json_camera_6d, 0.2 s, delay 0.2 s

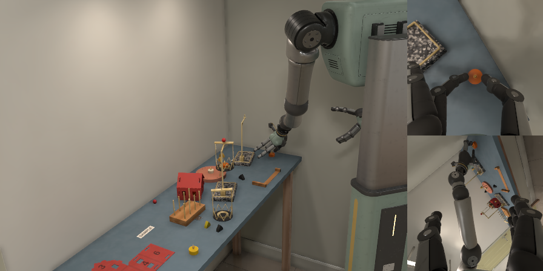R 598 -49 1752, -85 23 48, 8 95 -30, 126, tips 0 -75 145, 23 74 147, 0 74 147, -23 74 147. L 368 81 2106, -18 63 75, 91 -19 38, 23, tips 0 21 144, 23 -100 131, 0 -20 146, -23 -100 131. Base. Camera 871, -5 -93 -35
{"right": {"position": [0.598, -0.049, 1.752], "rotation": [0.528, 0.216, 0.821, 0.085, 0.949, -0.303], "gripper": 0.126, "thumb": [0.000, -0.075, 0.145], "index": [0.023, 0.074, 0.147], "middle": [0.000, 0.074, 0.147], "ring": [-0.023, 0.074, 0.147]}, "left": {"position": [0.368, 0.081, 2.106], "rotation": [-0.383, -0.751, 0.537, 0.906, -0.193, 0.377], "gripper": 0.023, "thumb": [0.000, 0.021, 0.144], "index": [0.023, -0.100, 0.131], "middle": [0.000, -0.020, 0.146], "ring": [-0.023, -0.100, 0.131]}, "base": [0.000, 0.000, 0.000]}

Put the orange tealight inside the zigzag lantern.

{"right": {"position": [0.598, -0.049, 1.752], "rotation": [0.529, 0.214, 0.821, 0.086, 0.949, -0.303], "gripper": 0.126, "thumb": [0.000, -0.075, 0.145], "index": [0.023, 0.074, 0.147], "middle": [0.000, 0.074, 0.147], "ring": [-0.023, 0.074, 0.147]}, "left": {"position": [0.369, 0.084, 2.108], "rotation": [-0.383, -0.751, 0.537, 0.906, -0.194, 0.376], "gripper": 0.017, "thumb": [0.000, 0.017, 0.144], "index": [0.023, -0.102, 0.129], "middle": [0.000, -0.016, 0.146], "ring": [-0.023, -0.102, 0.129]}, "base": [0.000, 0.000, 0.000]}
